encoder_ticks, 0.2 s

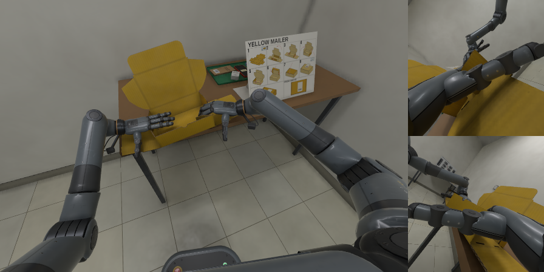R joints 34 50 -31 96 110 -48 -54, 608 -86 795, 16 50 -85, 26 81 53, 72, tips 118 -7 56, 27 80 125, 6 81 125, -15 78 121. L joints 24 17 6 85 82 -83 -78, 614 139 743, 27 -51 -82, -5 84 -54, 96, tips 123 0 32, 34 -149 89, 6 -152 102, -22 -147 93. Torso joints 506. Base. Head -7 49. Camera 128 -9 1259, 66 -8 -75, -12 -99 0
2439,2618,1693,3140,3304,1501,1434,72,118,-7,56,27,80,125,6,81,125,-15,78,121,2323,2241,2111,3019,2984,1104,1163,96,123,0,32,34,-149,89,6,-152,102,-22,-147,93,506,0,0,2048,1970,2602

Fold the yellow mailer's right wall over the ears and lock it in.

2440,2617,1693,3138,3304,1501,1432,66,123,-3,39,27,81,125,6,81,125,-15,78,121,2321,2240,2111,3018,2981,1107,1158,96,123,0,32,33,-139,102,6,-152,102,-22,-148,91,506,0,0,2048,1970,2602
